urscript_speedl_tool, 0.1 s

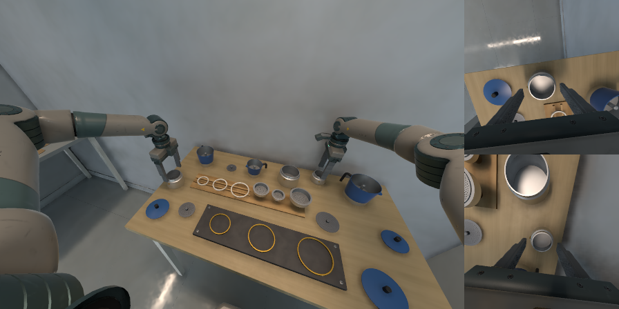R 463 567 562, 0 100 0, 32 0 95, 80. L -298 555 544, 0 100 0, 31 0 95, 96. Base. Camera 640, 0 63 77, 100 0 0

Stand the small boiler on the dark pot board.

speedl(in_tool([-0.001, 0.001, 0.070, 0.00, 0.00, 0.00]), a=5) # right
rq_move(95) # right
speedl(in_tool([0.000, 0.000, 0.000, 0.00, 0.00, 0.00]), a=5) # left
rq_move(64) # left
set_base([0.000, 0.000, 0.00])
